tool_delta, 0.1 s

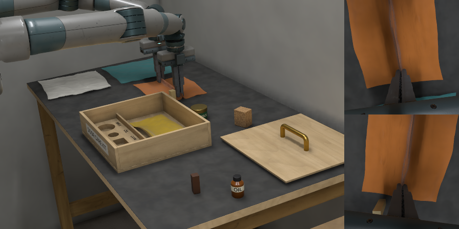R -36 725 1959, 0 100 0, 93 0 38, 3. L -108 724 2135, 0 100 0, -92 0 -38, 3. Base. Camera 741, -3 38 92, 100 9 0

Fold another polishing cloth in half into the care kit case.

R501500478500500500497 L498500479500500500497 B500500500
